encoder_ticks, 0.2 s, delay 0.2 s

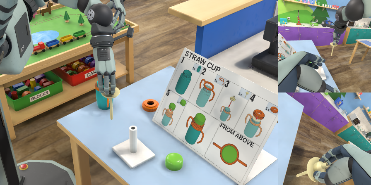R joints 158 -2 -6 95 45 -43 40, 493 -377 309, 1 0 -100, 15 -99 0, 18, tips 12 24 104, 18 55 105, 3 54 105, -10 49 103. L joints 116 31 86 91 29 -43 -16, 442 -61 363, -61 -54 -57, -68 73 3, 81, tips 12 8 104, 18 -87 105, 3 -87 105, -10 -87 102. Torso joints 746. Base. Camera 604 -1252 902, -3 82 -57, 100 3 0
3845,2020,1977,3133,2558,1562,2506,18,12,24,104,18,55,105,3,54,105,-10,49,103,3369,2400,3030,3086,2377,1563,1862,81,12,8,104,18,-87,105,3,-87,105,-10,-87,102,746,0,0,2048

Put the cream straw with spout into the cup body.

3830,1993,2030,3073,2553,1549,2546,3,13,33,101,18,48,103,3,51,104,-10,49,103,3290,2483,2989,3125,2327,1540,1792,81,12,7,105,18,-87,105,3,-87,105,-10,-87,102,746,0,0,2048
